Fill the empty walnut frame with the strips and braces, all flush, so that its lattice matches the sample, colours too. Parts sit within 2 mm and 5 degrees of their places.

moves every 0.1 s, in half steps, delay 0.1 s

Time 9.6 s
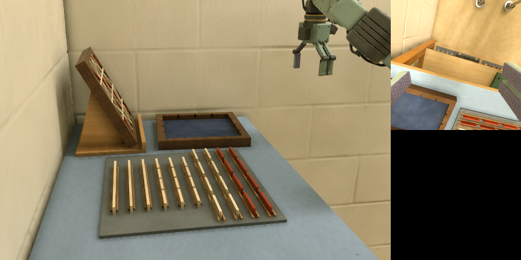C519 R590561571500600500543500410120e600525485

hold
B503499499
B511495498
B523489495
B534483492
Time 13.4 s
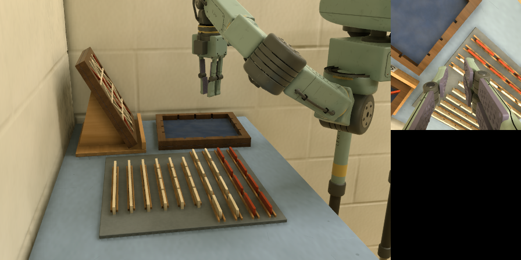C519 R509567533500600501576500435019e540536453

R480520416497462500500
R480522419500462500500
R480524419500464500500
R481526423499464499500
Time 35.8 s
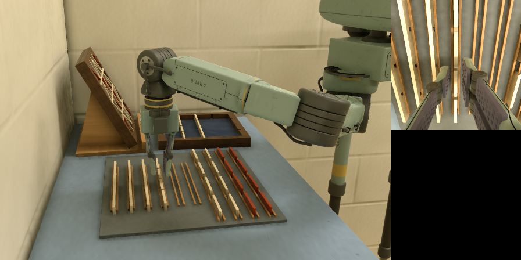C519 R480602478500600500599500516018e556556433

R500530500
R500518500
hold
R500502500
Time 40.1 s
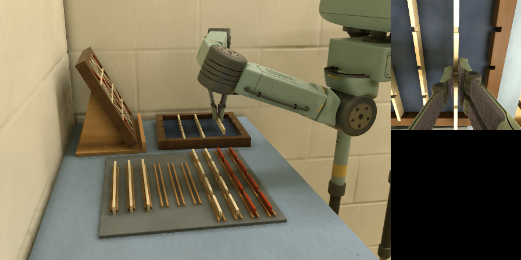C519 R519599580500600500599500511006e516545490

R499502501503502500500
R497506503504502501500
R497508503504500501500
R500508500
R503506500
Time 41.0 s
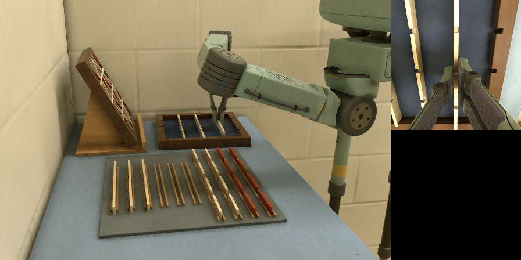C519 R519601580499600502599501511006e516546489

R497506497
R497510500
R500512500
R501514501
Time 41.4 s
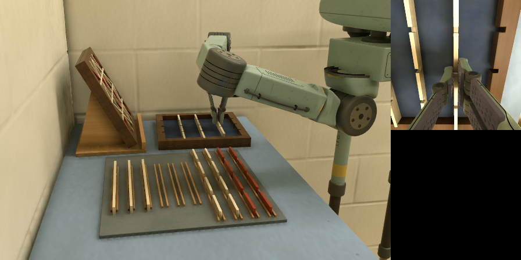C519 R519603580500600500599500511006e515547490

R500514500
R500512500
R500508500
R500504500
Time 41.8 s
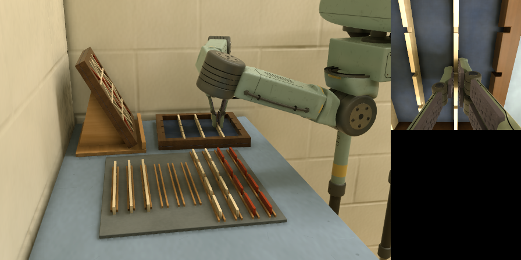C519 R519605580500600500599500511006e515548490

hold
hold
R500504500500500500512
hold
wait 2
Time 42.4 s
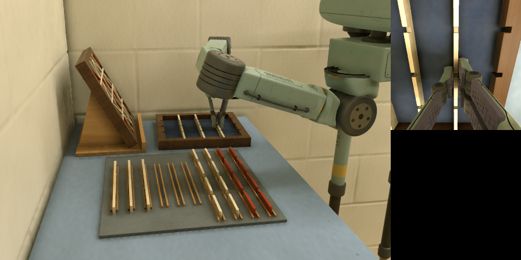C519 R519606580500600500599500511010e515548490

hold
hold
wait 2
R500490500
R500478497
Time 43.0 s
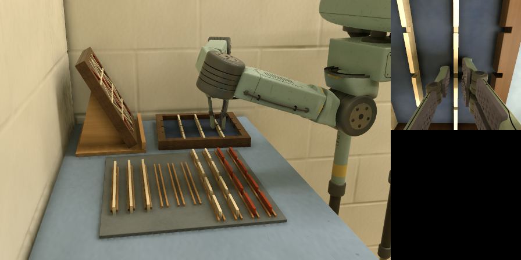C519 R519605580500600500599500511018e515547490

R492466483
R483460463
R472460435
R463464413
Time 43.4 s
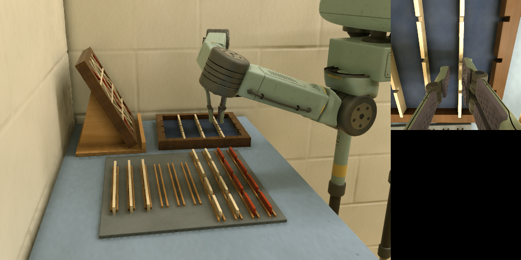C519 R516597573500600501599500511018e518545482

R459472401
R457480396499498499500
R457486396
R454490396
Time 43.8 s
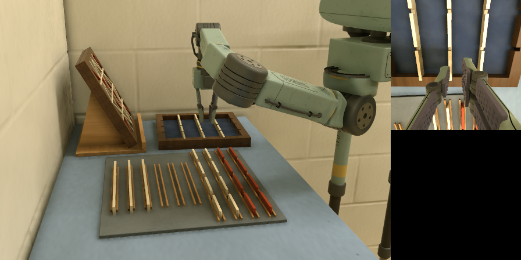C519 R507593552500600501599500512018e526547465

R454492393499498501500
R456494395e553502434
R456496398e556490443
R456498395499498499500e553496448
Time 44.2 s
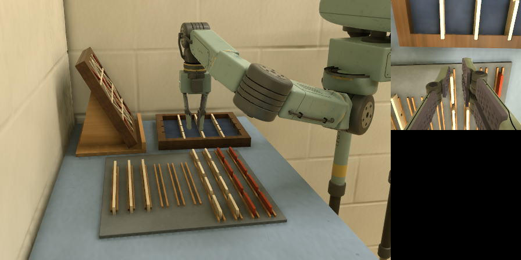C519 R498591530500600501599500513018e537548450

R454502393e547508454
R456502395e541514459
R456504398499498501500e543498467
R456506398e546484472
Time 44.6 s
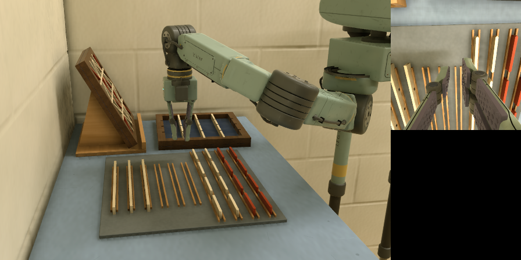C519 R489591508500600501599499514018e546550441

R456508395
R456510395499498501500
R456516395
R459520401
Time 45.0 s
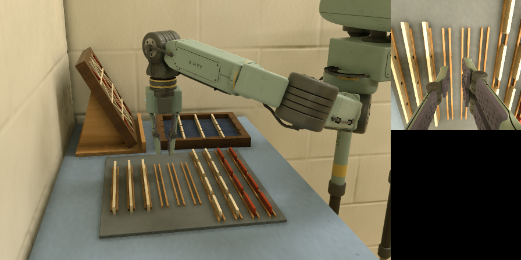C519 R480593489500600501599500515018e552550438

R463522416
R470522429
R479522453
R488522470499498501500
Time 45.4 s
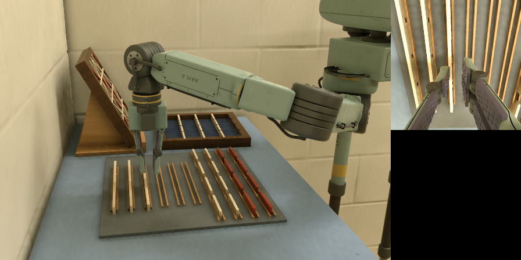C519 R473598472500600500599500515018e554554435

R493518487
R496512496
hold
hold
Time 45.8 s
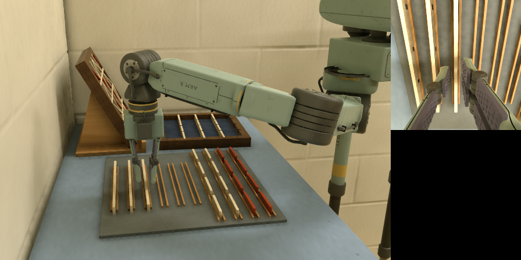C519 R472601470500600500599500516018e554556435

hold
hold
R503514500
R503526500
R500528500
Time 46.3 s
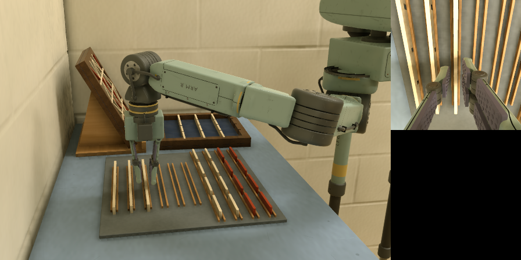C519 R472604470500600500599500516018e554557434

R497518500
R500510500
hold
hold
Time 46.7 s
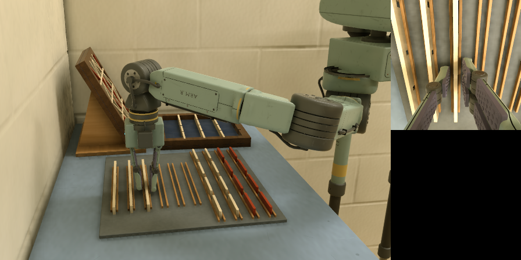C519 R472606470500600500599500516018e554558434

R500500500500500500482
hold
hold
hold
hold
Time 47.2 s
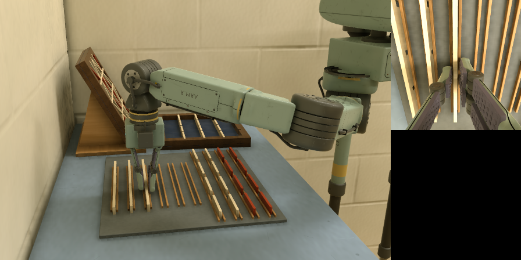C519 R472606470500600500599500516006e554558434

hold
hold
hold
R500490500
R500478503
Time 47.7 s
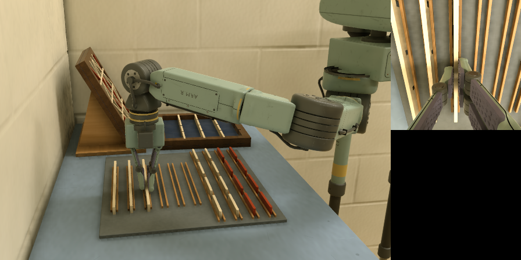C519 R472606470500600500599500516006e554558434

R504462516500496500500
R510452533500488500500
R519448562500478500500
R526450587499470499500
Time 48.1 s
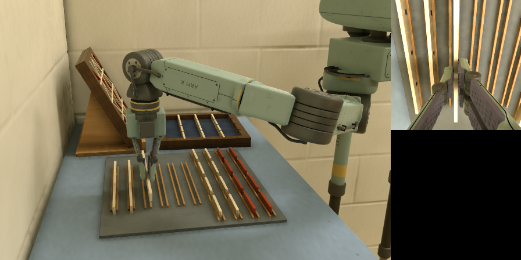C519 R473598474499600500598501522006e553552436

R530456602500466500500
R531460606501464499500
R531464606501462499500
R531466606501462499500
